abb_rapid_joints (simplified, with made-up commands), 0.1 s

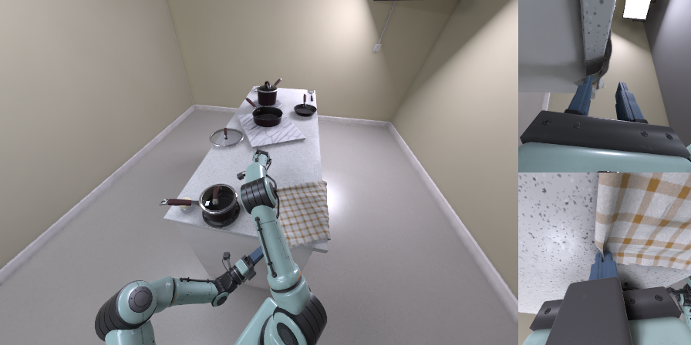R joints 4 42 -56 69 36 74 49, 411 -466 920, 5 21 -98, -96 27 0, 3. L joints -19 73 15 115 -70 -65 -109, 189 -292 902, -14 -98 11, -7 13 99, 40. Torso joints 332. Camera 10 -61 1623, 48 -54 -69, -75 -67 0
T_ROB_R: MoveAbsJ [3.6,42.4,-56.2,69.3,36.0,73.8,48.5], v10, fine, tool0;
T_ROB_R: g_MoveTo 2.8;
T_ROB_L: MoveAbsJ [-19.1,73.5,14.8,115.3,-70.3,-64.9,-109.3], v10, fine, tool0;
T_ROB_L: g_MoveTo 40.0;
Set_torso [332.3];

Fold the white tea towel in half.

T_ROB_R: g_MoveTo 5.2;
T_ROB_L: MoveAbsJ [-19.8,73.9,15.3,114.4,-69.6,-64.4,-109.1], v50, fine, tool0;
